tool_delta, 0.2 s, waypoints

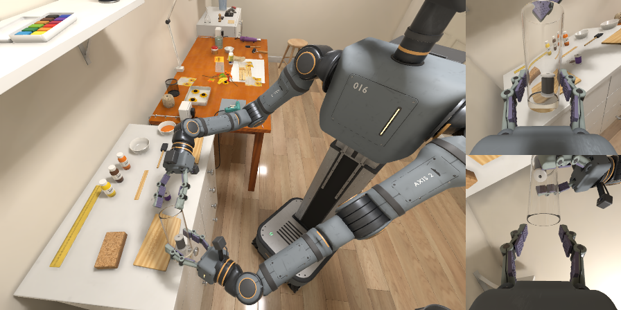R -165 512 289, -12 32 -94, 91 -34 -23, 62. L -142 616 223, -85 9 52, 52 34 79, 60. Camera 743, 1 74 67, 100 -2 0

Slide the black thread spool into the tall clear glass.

R490495479501503499500 L501500500500500500490
